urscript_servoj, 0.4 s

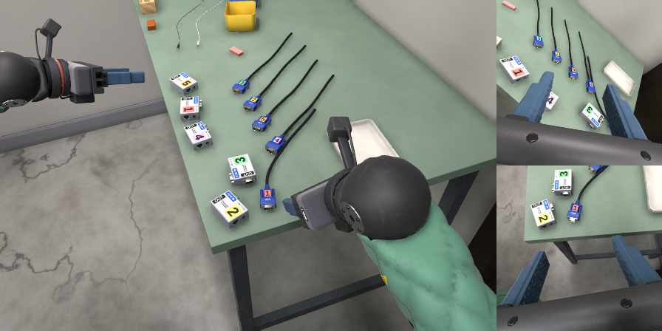R joints 46 49 -30 133 -107 83 5, 650 -166 1005, 42 53 -74, 83 -55 8, 74. L joints 43 64 -33 135 42 -57 -117, 713 259 1049, 86 -35 -37, -24 -92 31, 58. Torso joints 564. Camera 275 -311 1495, 56 39 -73, 53 -85 -5
servoj([0.8055, 0.8634, -0.5298, 2.3133, -1.8623, 1.4451, 0.0944]) # right
rq_move(83) # right
servoj([0.7477, 1.1172, -0.5832, 2.3628, 0.7277, -0.9980, -2.0477]) # left
rq_move(121) # left
set_torso([0.564])

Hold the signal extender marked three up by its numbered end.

servoj([1.0105, 0.6412, -0.7697, 2.1354, -1.9330, 1.7080, 0.2231]) # right
servoj([0.7504, 1.1188, -0.5831, 2.3654, 0.7323, -1.0029, -2.0471]) # left
